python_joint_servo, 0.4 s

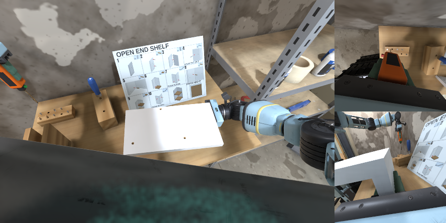R joints 74 19 -110 46 11 76 50, 471 -27 112, -26 97 -1, 97 26 3, 18. L joints 92 69 -77 55 84 -94 2, 448 656 248, -1 0 -100, 27 -96 0, 42. Torso joints 509. Base. Head 9 53. Camera 98 11 626, 59 9 -80, 15 -99 0
right.servo_j([1.285, 0.325, -1.923, 0.802, 0.186, 1.333, 0.870])
right.gripper.move(0.018)
left.servo_j([1.609, 1.203, -1.339, 0.968, 1.466, -1.645, 0.030])
left.gripper.move(0.042)
torso.move(0.509)
base.move(0.000, 0.000, 0.000)
head.move(0.149, 0.929)

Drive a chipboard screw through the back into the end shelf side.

right.servo_j([1.234, 0.273, -1.910, 0.683, 0.205, 1.419, 0.891])
right.gripper.move(0.000)
left.servo_j([1.603, 1.183, -1.326, 0.876, 1.445, -1.634, 0.158])
left.gripper.move(0.032)
